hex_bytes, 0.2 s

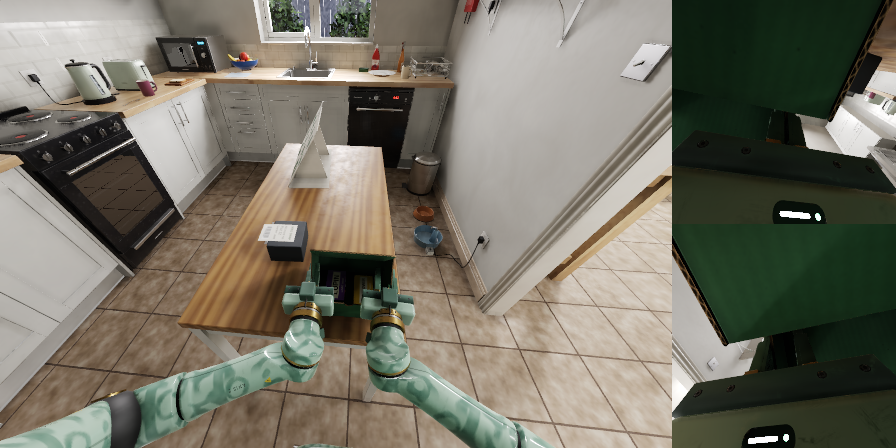R 126 486 333, 14 9 99, -99 -3 14, 25. L -56 487 350, 5 9 99, -100 3 5, 2. Base. Camera 596, 0 68 73, 100 0 0

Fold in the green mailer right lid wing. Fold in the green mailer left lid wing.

8028057F2800800800C70800800800800800800FF2800800800
